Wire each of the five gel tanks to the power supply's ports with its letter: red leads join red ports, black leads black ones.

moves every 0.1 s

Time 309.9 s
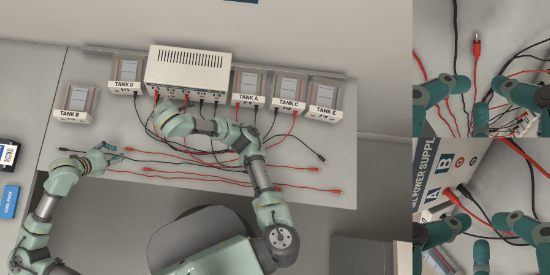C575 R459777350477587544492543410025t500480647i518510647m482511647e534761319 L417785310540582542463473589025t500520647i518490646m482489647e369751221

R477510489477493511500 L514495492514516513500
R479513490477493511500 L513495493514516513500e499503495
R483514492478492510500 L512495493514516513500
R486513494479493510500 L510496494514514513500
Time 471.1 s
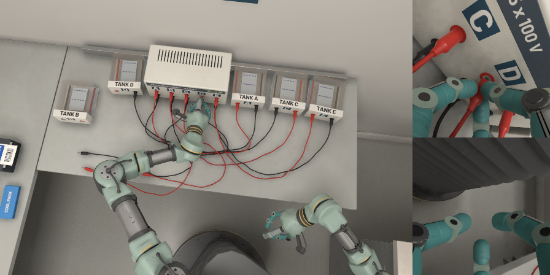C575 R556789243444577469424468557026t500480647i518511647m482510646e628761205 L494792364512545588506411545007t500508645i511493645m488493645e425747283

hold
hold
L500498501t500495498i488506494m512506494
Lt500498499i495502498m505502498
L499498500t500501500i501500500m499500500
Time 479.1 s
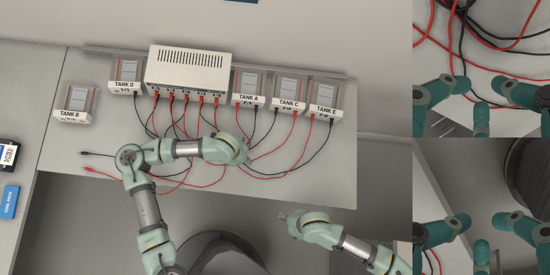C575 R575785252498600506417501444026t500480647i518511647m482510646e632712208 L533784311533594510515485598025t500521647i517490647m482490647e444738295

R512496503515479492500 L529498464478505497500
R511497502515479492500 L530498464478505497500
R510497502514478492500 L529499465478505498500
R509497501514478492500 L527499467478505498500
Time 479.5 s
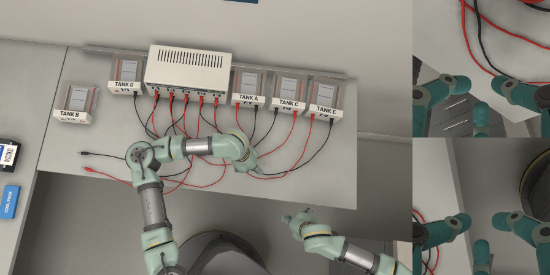C575 R579784254503597523435520426026t500480647i518511647m482510646e636714205 L543784298536592483521510597025t500521647i517490647m482490647e452740297

R507497501514479493500 L523499472479505498500
R505498500511485495500 L516499480485504498500
L509498489491502498500
R501498499503496498500
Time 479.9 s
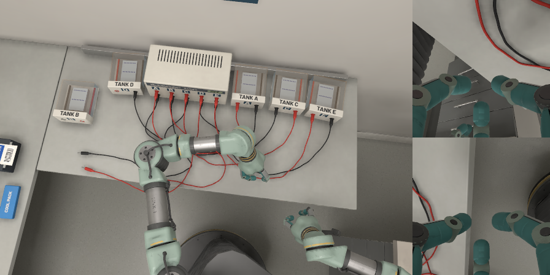C575 R581784255504594533448530420026t500480647i518511647m482510646e639717201 L548784292537587468524524594025t500521647i517490647m482490647e457742298

hold
hold
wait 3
L500499498
L499500498
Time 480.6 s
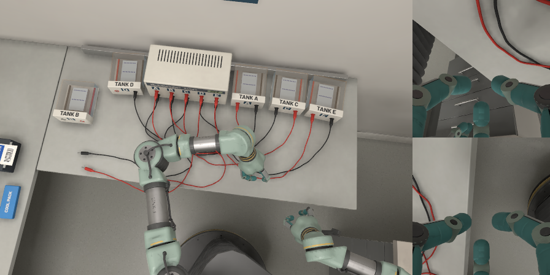C575 R581784255504594534450532420026t500480647i518511647m482510646e639717201 L548784292538587467525525594025t500521647i518490647m482490647e457742298

hold
hold
hold
hold
B500501502
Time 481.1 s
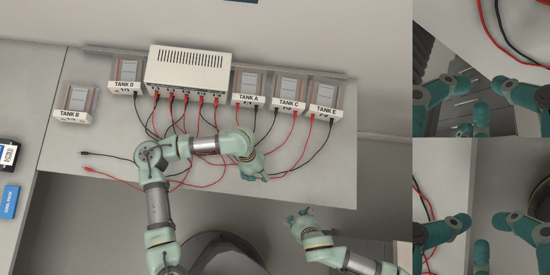C575 R581784255504594534450532420026t500480647i518511647m482510646e639717201 L548784292538587467525525594025t500521647i518490647m482490647e457743298

B502503507
R500499499 B504507516
B506512526
B508517535
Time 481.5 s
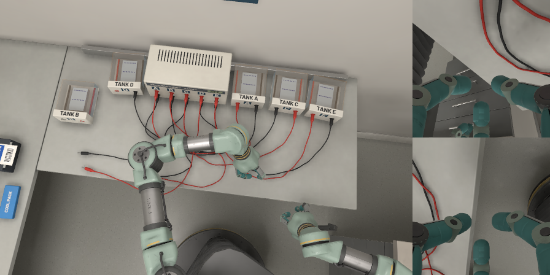C575 R577784259503594535453532418026t500480647i518511647m482510646e636717209 L542784295539587469521525595025t500521647i517490647m482490647e451743298

B510521543
L498499500 B512524550
B513527558
B514530564
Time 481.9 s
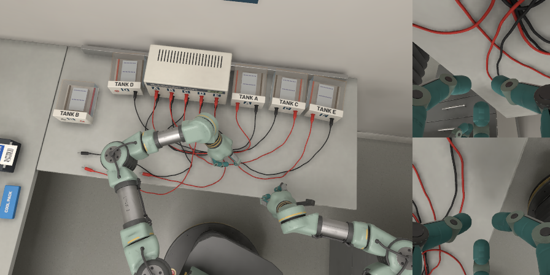C575 R558784277498594534464531412026t500480647i518511647m482510646e624717234 L519784307543587474508525597025t500521647i517490647m482490647e428743297

B515533570
R499499499500500500500 B516536575
R499499499 B517538580
B517540584
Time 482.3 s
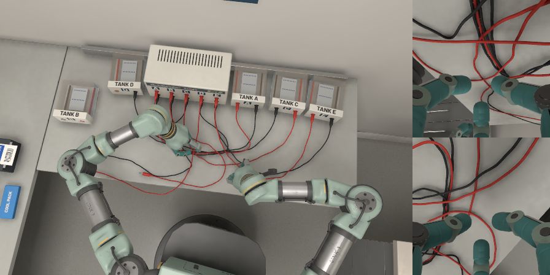C575 R527784296491594533484531406026t500480647i518511647m482510646e600717269 L482784318547587484487525596025t500521647i517490647m482490647e395743289

B518541586
B518542588
B518542588
B518542588
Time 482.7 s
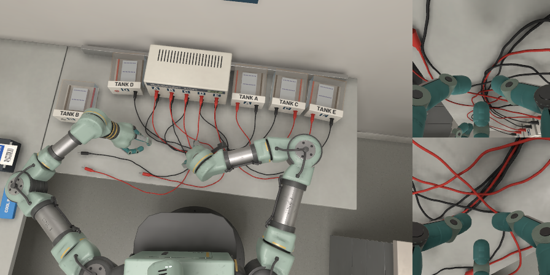C575 R485784310483594530507531405026t500480647i518511647m482510646e563717302 L436784320550587496464525590025t500521647i518490647m482490647e359742271

B518541586
B517540584
B517538581
B516536577
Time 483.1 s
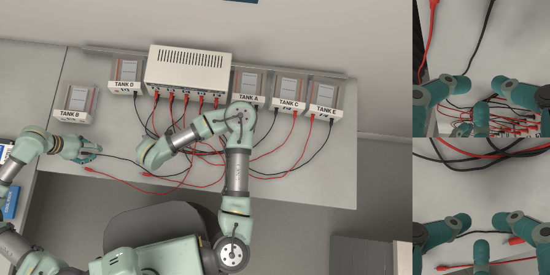C575 R442784314477594525530531410026t500480647i518511647m482510646e520717324 L392784312549587508444525579025t500521647i518490647m482490647e330742245

B515534572
B514532566
B513528559
B512524552
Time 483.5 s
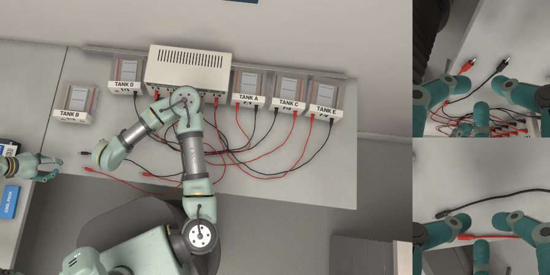C575 R408784309472594520546531417026t500480647i518511647m482510646e483717334 L360784298547587517430525567025t500521647i518490647m482490647e311742221

B510521545
B509517537
B507513528
B505509519
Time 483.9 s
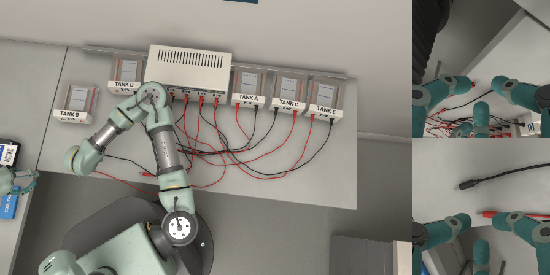C575 R391784304470594517555531422026t500480647i518511647m482510646e461718337 L344784288545587522423525559025t500521647i518490647m482490647e303742205

B502505510
hold
hold
hold
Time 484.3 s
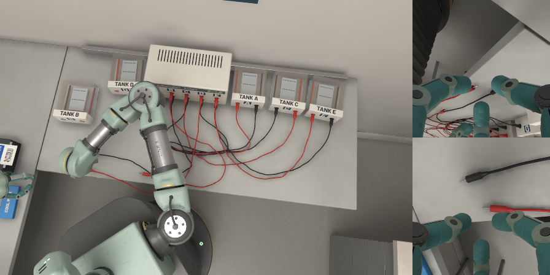C575 R386784302470594516557531424026t500480647i518511647m482510646e458718337 L340784285544587523422525557025t500521647i518490647m482490647e302742203

hold
hold
hold
hold
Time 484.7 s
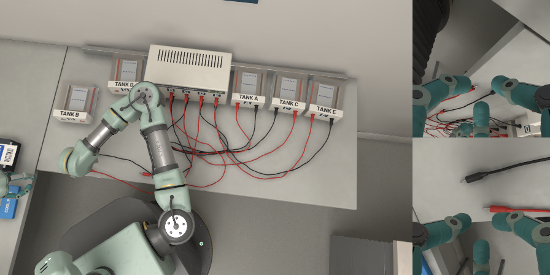C575 R387784303470594516557531424026t500480647i518511647m482510646e458718337 L340784285544587523422525557025t500521647i518490647m482490647e302743203

hold
R503501503504494503500 L510500510
R504504507507488506500 L518502521
R505508511510482509500 L528505532
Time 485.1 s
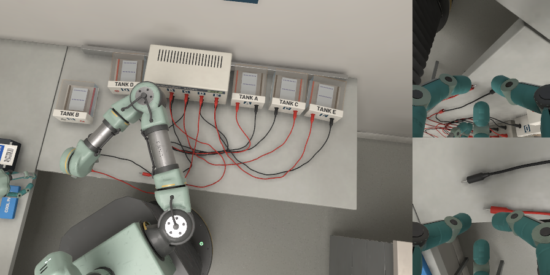C575 R387784303468593517558533425026t500480647i518511647m482510646e459719338 L341784286544587523422525557025t500521647i518490647m482490647e302743205

R507510514511480510500 L533506539
R507512516512479511500 L536507541
R507513517512479511500 L537507542
R507514517512479511500 L537507542
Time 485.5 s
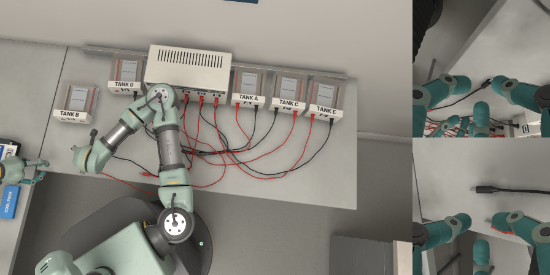C575 R388787307456588519567547443026t500480647i518511647m482510646e469729340 L350786298544587523422525557025t500521647i517490647m482490647e306745218

R506515517512479511500 L537508542
R505516515513478511500 L536510542
R503517513513479511500 L535514540
R501519510512480510500 L530519533
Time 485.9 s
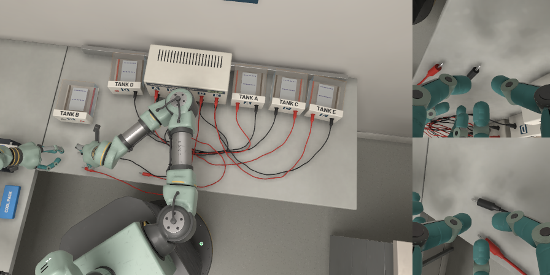C575 R389793313440578517572562468026t500480647i518511647m482510646e482740340 L362790312544587523422525557025t500521647i517490647m482490647e313748233

R499519507510483508500 L524522525
R498514503507488506500 L515518514
R499508501
hold
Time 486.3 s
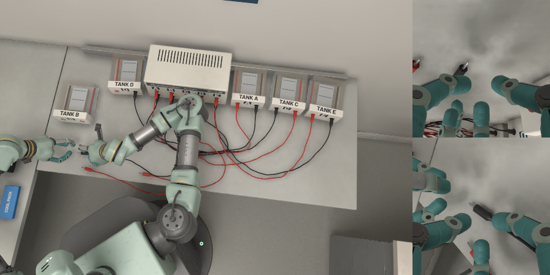C575 R388797315432572514571569484026t500480647i518511647m482510646e489746338 L367796319544587523422525557025t500521647i517490647m482490647e318751239

hold
hold
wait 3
R499499498
R499498497 L499498498
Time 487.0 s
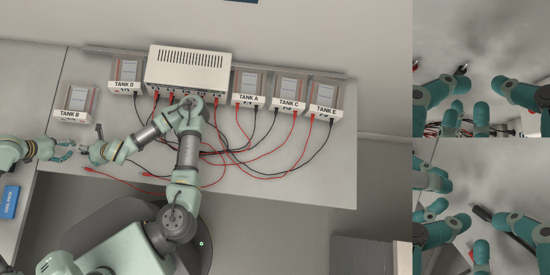C575 R388798315432572514570570485026t500480647i518511647m482510646e490747338 L368796319544587523422525557025t500521647i517490647m482490647e318752239

hold
hold
hold
hold
R495506500 L505506502
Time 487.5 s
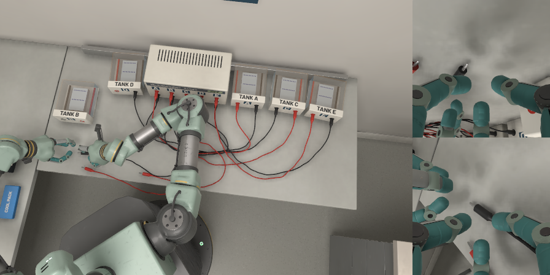C575 R388798315432572514570570485026t500480647i518511647m482510646e489747338 L367796319544587523422525557025t500521647i518490647m482490647e318752239

R489512502500499500500 L510514504500499500500
R487516502 L513518505
R487515502 L511517504
R490512501 L508514502500499500500
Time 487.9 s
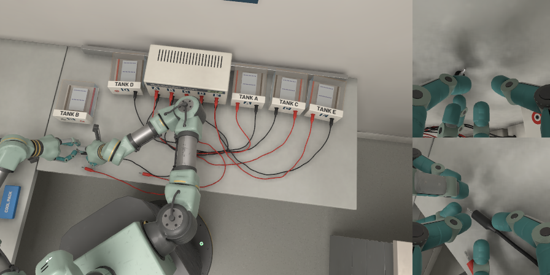C575 R384802315432572513570570486026t500480647i518511647m482510646e487750338 L370801320544587523421525556025t500521647i517490647m482490647e320755240

R491509501 L504512500500499500500
R493507500 L502509499
R494506500t500505500i495497499m503498500 L501507499
R496504500m504498500
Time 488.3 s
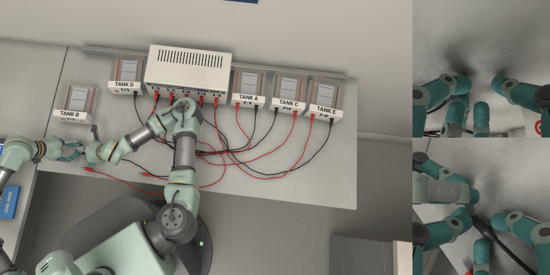C575 R382805316432572513570570486024t500481647i517510647m483510646e485752338 L371804321544587524421525556025t500521647i517490646m482490647e321757240

R498503500t500505500i495497500m504498500
R499502499t500505500i496498500m504497500 Li501500500
R500502499t500505500i496498500m504497500
Rt500505500i498499500m502499500
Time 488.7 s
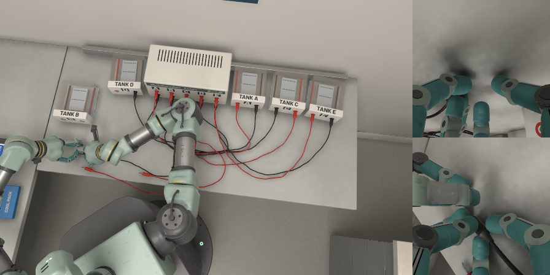C575 R381806316432572514570570486011t500488647i513506647m487507647e484752337 L371805321544587524421525556024t500521647i517490646m482490647e321757240

Rt500502499i497499499m503499499
R500501499t500506496i491496495m508496495 Li502499501
Rt500511494i486493492m514493492
Rt500512493i485492491m515493491
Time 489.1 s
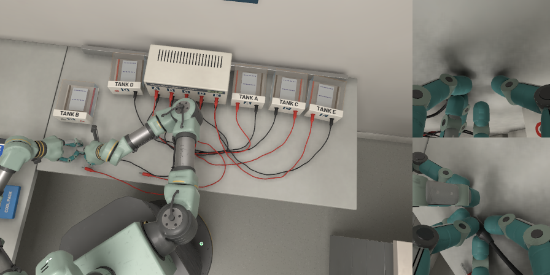C575 R381806316432572514570570486009t500489646i511506646m488506646e484753337 L371805321544587524421525556024t500521647i517490646m482490647e321757240

Rt500511494 Li502499502
Ri485493492
Rm514493492 Li503498502
R501498499 L498498499i503498501
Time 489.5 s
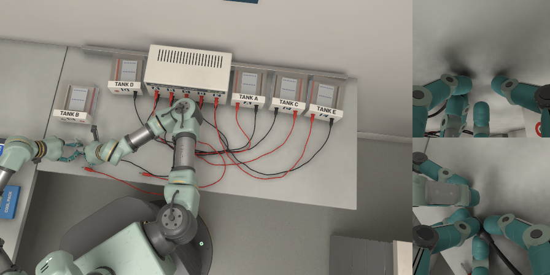C575 R381806316431572514570570486008t500489646i511505646m488506646e484753337 L371805321544587524421525556024t500521647i517490647m482490647e321757240

R500487499501502500500 L488488501499498500500
R499474499502505501500 L477475501498495499500
R495461498503510502500 L471458499496491499500i501500500
R491454497504514503500 L472446495494487498500i499501500
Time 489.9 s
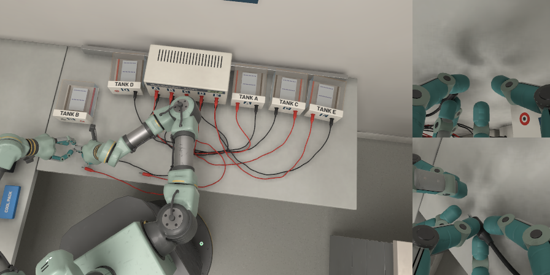C575 R381799316432571519569571483008t500490646i511505646m488506646e483750338 L365798321543587524418527551026t500521647i519489647m482490647e319753240

R487452497504517504500 L477439489493485498500i499501499
R484451497505518505500 L480437483492484498500
R482452498505519505500 L478447474492484499500
R480453498505519505500e450482497 L476463467492484499500
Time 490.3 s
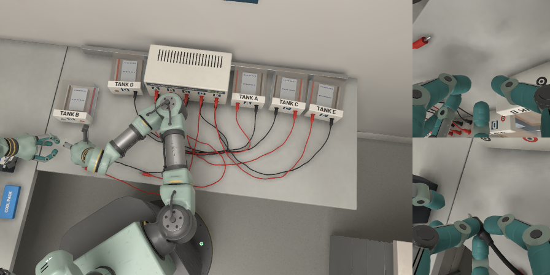C575 R376785316433566534561575474008t500490646i511505646m488506646e472745339 L358780316541588524412532534025t500521647i518490646m482490647e314740236

R481457498505519505500 L477490467492484498500
R483463498505519505500 L481513472492485498500
R488474499504514504500 L488520482494489498500
L494515490
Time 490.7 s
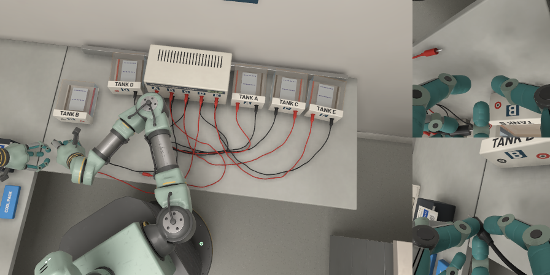C575 R371775316438561549552579467008t500490646i511505646m488506646e458739337 L352783308539589523408536518025t500521647i518490646m482490647e309738228

hold
Rt500510495i485494491m515494492
hold
hold
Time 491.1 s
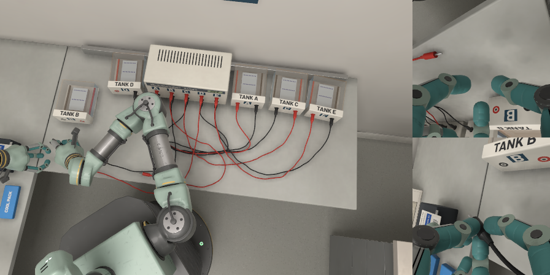C575 R371774316438561550551579467008t500490646i511506646m488506646e456738336 L352784307539589523408536517025t500521647i518490646m482490647e308739227

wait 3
R502499499
hold
hold
B501503496
B503513484
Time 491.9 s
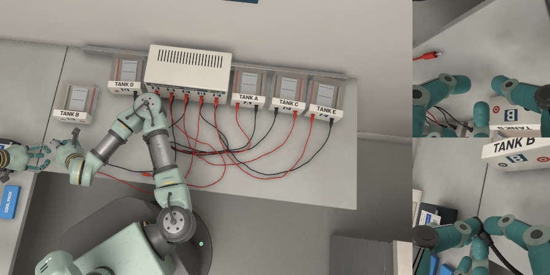C575 R371774316438561550551579467008t500490646i511506646m488506646e456739336 L352784307539589523408536517025t500521647i518490646m482490647e308739227

B507526466
R498499498 B512540449
Rm516495491 B516549437
B517554431
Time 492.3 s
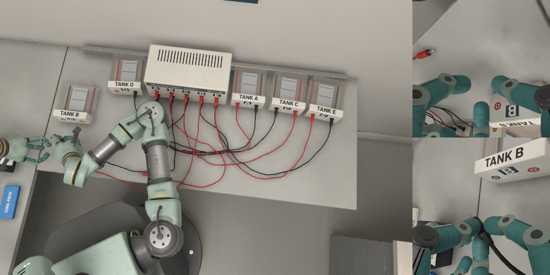C575 R371774321447561559546579460008t500490646i511506646m488506646e457739329 L351784315542589517412536531025t500521647i518490646m482490647e297739240

B517554430
B516550435
B513542446
B509530461
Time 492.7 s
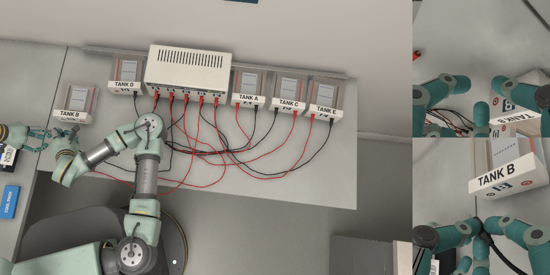C575 R370774326457561567539579453008t500490645i511506646m488507646e458739319 L350784324545589510418536545025t500521647i518490646m482490647e284739261

B505516478
Rt500508496i484494491m516494491
hold
hold
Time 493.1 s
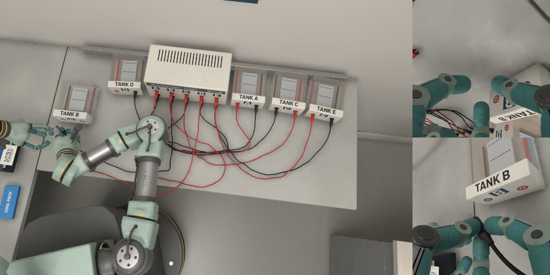C575 R372774328459561568537579451008t500490646i511506646m488507646e459739317 L351784326545589508420536548025t500521647i518490646m482490647e282739266

hold
hold
hold
hold
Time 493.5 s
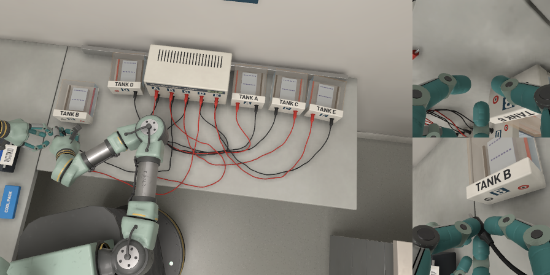C575 R371774328459561568537579451008t500490646i511506646m488507646e458739317 L350784326545589508420536548025t500521647i518490646m482490647e282739265

hold
R501496499500501500500 L500497500500499500500
R495487499502507501500 L492492508497494501500
R488478499505513502500 L483487519495489501500
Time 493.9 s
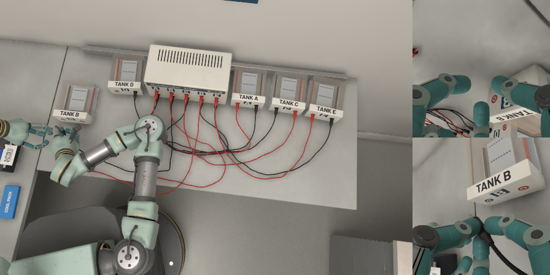C575 R371772328461560570535580451008t500490646i511506646m488507646e457738317 L350783327544589508418536545025t500521647i518490646m482490647e282739265

R477481499506519503500 L479481532492484501500
R469493499507521503500 L480479541491482501500
R467513499508523504500 L490480548491481501500
R470530499508523504500 L503484551491481502500
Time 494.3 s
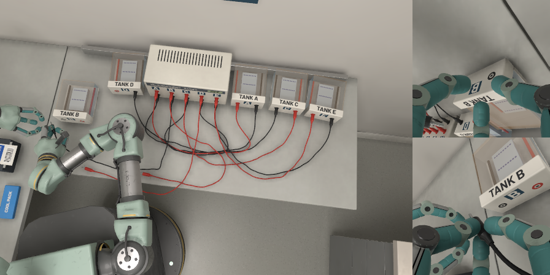C575 R364770328474555579524583450008t500490646i511506646m488507646e439733317 L344778337543590508413539529025t500521647i518490646m482490647e287733270

R476542498508523504500 L518490550491480502500
R482549498508522504500e439517481 L531495546491480502500
R487551501508522504500e441509479 L541502539491480502500
R491551505508522504500e447511478 L546509531491481502500
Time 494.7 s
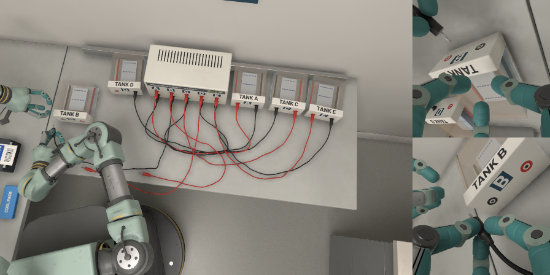C575 R357784329492548588509588453008t500490646i511506646m488507646e420738312 L350776352540591507408540506025t500521647i518490646m482490647e303728282

R495546512508520504500 L541518521492482502500
R498541515506517503500 L532524514494484502500
R501528513504512502500 L520526507496489502500
Ri483495491 L511523503
